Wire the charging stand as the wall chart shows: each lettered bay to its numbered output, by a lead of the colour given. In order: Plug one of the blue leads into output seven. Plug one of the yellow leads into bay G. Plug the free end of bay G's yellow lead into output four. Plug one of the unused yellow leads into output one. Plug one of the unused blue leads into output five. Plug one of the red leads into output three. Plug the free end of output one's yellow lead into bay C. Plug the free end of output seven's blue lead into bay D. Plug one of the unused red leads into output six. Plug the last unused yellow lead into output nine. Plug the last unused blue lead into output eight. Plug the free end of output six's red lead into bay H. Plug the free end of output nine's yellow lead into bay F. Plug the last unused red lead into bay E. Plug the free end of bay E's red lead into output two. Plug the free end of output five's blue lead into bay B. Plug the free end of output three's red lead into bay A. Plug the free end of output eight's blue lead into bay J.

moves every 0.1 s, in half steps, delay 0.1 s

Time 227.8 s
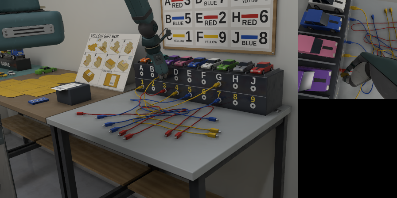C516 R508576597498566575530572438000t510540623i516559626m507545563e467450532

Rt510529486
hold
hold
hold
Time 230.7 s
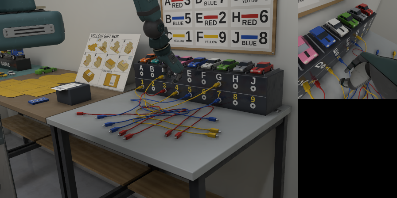C516 R516573566477577559581549468011t515528624i515565626m506543573e477439518

R538498446483448469500
R537498448481450467500
R536498449480450469500
R536498452477452469500
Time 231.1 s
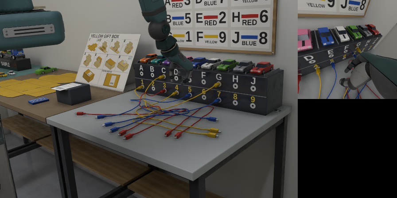C516 R524573555477589540596527496011t515528624i515565626m506543574e481438512

R536498452476452468500
R534498451474452467500
R533500450473454469500
R532502451472456470500
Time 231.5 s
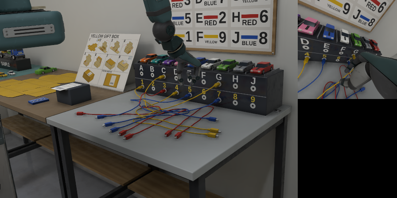C516 R531573544488598518596506527011t515528624i515565626m506543574e485438507

R531506453470456469500
R531510453469456468500
R528516454469456468500
R526520452466458469500
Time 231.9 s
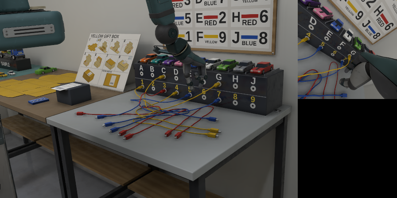C516 R538574534508600497583495556011t515528624i515565626m506543574e488439503

R522528454466458469500
R521534456466460469500
R520542458468466473500
R519544459472472478500
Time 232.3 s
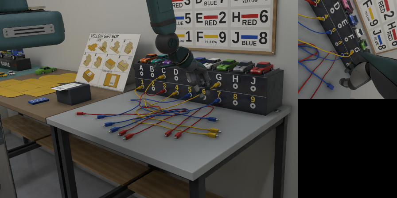C516 R544579524533592479562495579011t515528624i515565626m506543574e492445500

R510530472483484486500
R504512488
hold
R500500500500500500500
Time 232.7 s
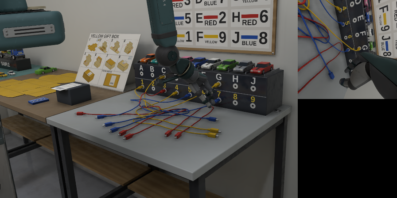C516 R547585518546584473551500586011t515528624i515565626m506543574e495452499

R500504500t501501500i500498500
R501526498500502503500t500501500i499499500
R503550500
R503556500500502503500
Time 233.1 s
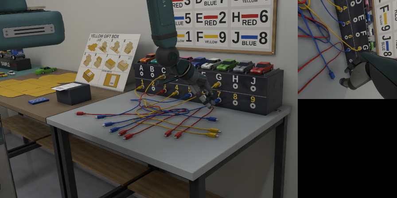C516 R547587518546585472551500586010t515529624i515564626m506543574e495454499

R500546500502502501500
R500534500
R499526502
R500514500
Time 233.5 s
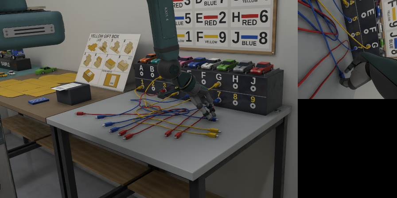C516 R547597518544585472552500585010t515529624i515565626m506543574e497463500

R498506499
Rt501500500i500501500
hold
Rt501504500i501495500
hold
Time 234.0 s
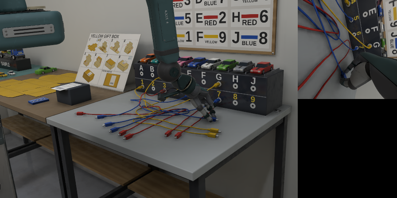C516 R548598518545585473552500585009t514530624i515564625m506543574e497465500

Rt501505500
Rt500505500i501493500
Ri501492499
Rt500504500i501491499
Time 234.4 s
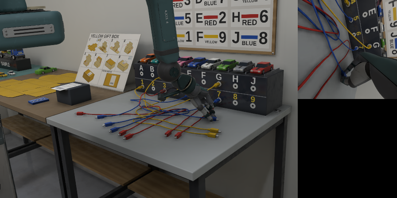C516 R548598519545585473552499585003t515535624i515562627m506543574e497465500

Rt500504500i501490499
Rt501504498i502490497
R498508496t501514495i503481493m500500498
Rt503523490i505473487m500500497
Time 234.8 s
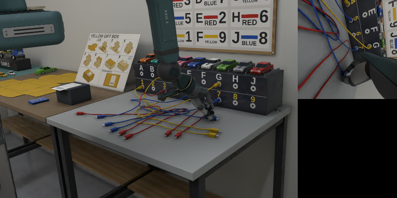C516 R548598519545585473552499585000t515536624i515559627m506543574e497465500

Rt503525489i506472486
Rt503525489i506471486m500500497
R496506495m500500497
R497490498t503524490m500500497
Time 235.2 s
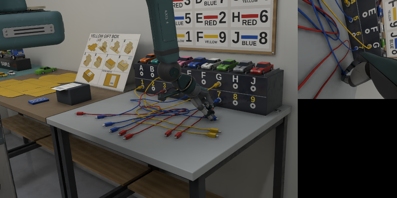C516 R548598519545585473552499585000t515538624i516558626m506544570e497465500

R496470499m500500497
R494448513499496502500t503521491i505475489m500500497
R486444520499494502500t501514495i503482493m500500497
R489460516t501511496i502485495m500500497
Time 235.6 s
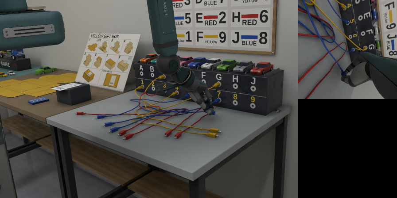C516 R547592519544585473552500586000t515538624i516558626m506544567e496459500

Rm501500497
hold
Rm500501498
hold
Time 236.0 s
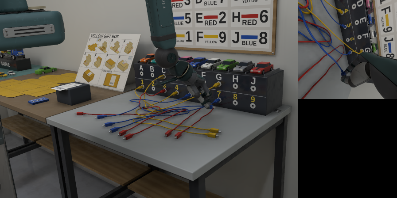C516 R545587521545586474550501587000t515537624i516558626m507544564e494454501

hold
R486484524491484499500
R468470549480468498500
R459462562474460499500
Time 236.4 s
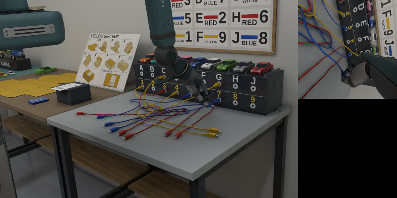C516 R544585524547584473544504590000t515536624i516558626m506545563e493453502

R459462562474458499500
R459464562474458499500t502515495i503483494
R457468561477458498500t502513496i503485495
R456474562477458498500i503486495
